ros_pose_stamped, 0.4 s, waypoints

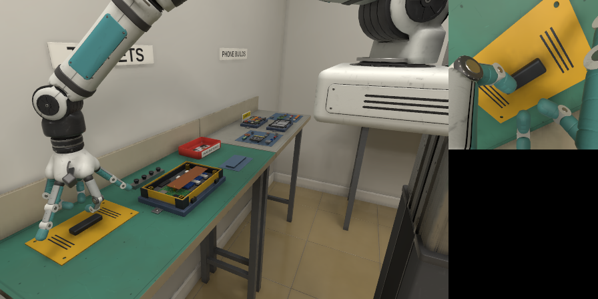R 645 318 53, 0 0 -100, 100 -1 0, 36, tips 0 -26 132, 110 -36 132, 15 21 133, -15 21 132, -109 -36 132. Base. Camera 105 640 401, 43 -83 -35, -89 -46 1
pose: {position: {x: 0.6453, y: 0.3178, z: 0.0533}, orientation: {x: 0.711, y: 0.704, z: -0.002, w: 0.001}}
gripper: {position: 0.0359}
thumb: {thumb_x: 0.0000, thumb_y: -0.0261, thumb_z: 0.1325}
index: {index_x: 0.1098, index_y: -0.0356, index_z: 0.1321}
middle: {middle_x: 0.0148, middle_y: 0.0210, middle_z: 0.1331}
ring: {ring_x: -0.0150, ring_y: 0.0213, ring_z: 0.1322}
little: {little_x: -0.1095, little_y: -0.0356, little_z: 0.1323}
base: {forward: 0.0000, left: 0.0000, turn_left: 0.000}

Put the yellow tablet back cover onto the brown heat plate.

pose: {position: {x: 0.6448, y: 0.3182, z: 0.0499}, orientation: {x: 0.710, y: 0.704, z: 0.000, w: 0.001}}
gripper: {position: 0.0361}
thumb: {thumb_x: 0.0000, thumb_y: -0.0263, thumb_z: 0.1325}
index: {index_x: 0.1138, index_y: -0.0366, index_z: 0.1281}
middle: {middle_x: 0.0152, middle_y: 0.0210, middle_z: 0.1333}
ring: {ring_x: -0.0150, ring_y: 0.0214, ring_z: 0.1322}
little: {little_x: -0.1135, little_y: -0.0370, little_z: 0.1282}
base: {forward: 0.0000, left: 0.0001, turn_left: 0.000}
